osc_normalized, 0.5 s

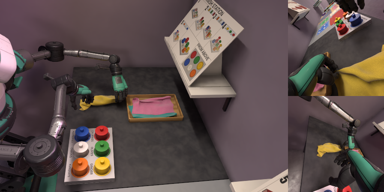R 406 128 923, -1 0 -100, 57 82 -1, 48, tips 15 15 124, 21 78 126, 4 79 126, -13 79 122, -28 81 109. L 584 278 822, 1 -1 -100, -25 97 -1, 0, tips 14 -45 122, 21 -56 126, 4 -56 124, -13 -52 122, -27 -54 109. Base. Camera 545 -733 1694, 14 76 -64, 99 -11 10

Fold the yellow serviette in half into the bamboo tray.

[-0.038, 0.538, -0.269, 0.011, 0.006, 0.419, 0.10, 0.001, 0.009, 0.000, 0.000, -0.005, 0.000, 0.000, -0.007, 0.004, 0.000, 0.000, 0.000, -0.001, -0.010, 0.000, 0.000, 0.000, 0.000, 0.000, 0.000, 0.000, 1.00, 0.000, 0.000, 0.000, 0.000, 0.000, 0.000, 0.000, 0.000, 0.000, 0.000, 0.000, 0.000, 0.000, 0.000, 0.000, 0.000, 0.000, 0.000]
